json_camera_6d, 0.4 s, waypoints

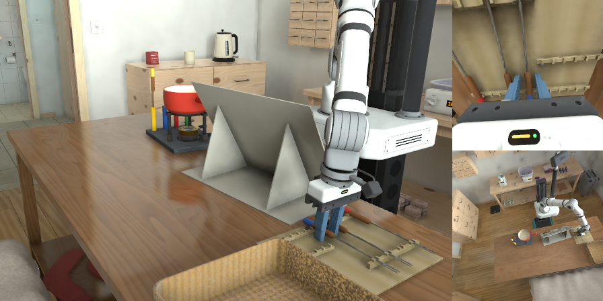R 207 169 876, -7 92 39, -83 16 -54, 30. Base. Camera 449, 1 -95 -31
{"arm": {"position": [0.207, 0.169, 0.876], "rotation": [0.557, 0.365, -0.746, -0.827, 0.165, -0.537], "gripper": 0.030}, "base": [0.000, 0.000, 0.000]}

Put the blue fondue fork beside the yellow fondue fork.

{"arm": {"position": [0.207, 0.169, 0.876], "rotation": [0.557, 0.365, -0.746, -0.827, 0.165, -0.537], "gripper": 0.000}, "base": [0.000, 0.000, 0.000]}
